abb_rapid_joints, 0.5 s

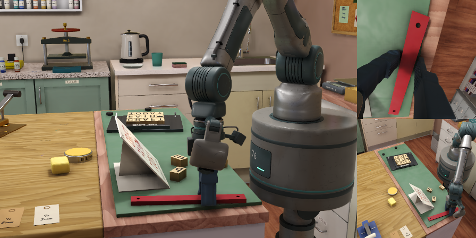R joints -40 44 92 6 39 49, 494 418 22, 3 11 -99, 23 97 12, 35. Torso joints 221. Base. Camera 817 1267 429, -28 -93 -24, -96 29 0
MoveAbsJ [-40.5,43.7,92.4,6.4,38.5,49.2], vmax, fine, tool0;
g_MoveTo 34.5;
Set_torso [221.4];
Set_base [0.0,0.0,0.0];

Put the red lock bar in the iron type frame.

MoveAbsJ [-40.4,43.6,93.0,6.4,37.7,49.0], vmax, fine, tool0;
g_MoveTo 0.3;
Set_base [0.0,-0.1,0.0];
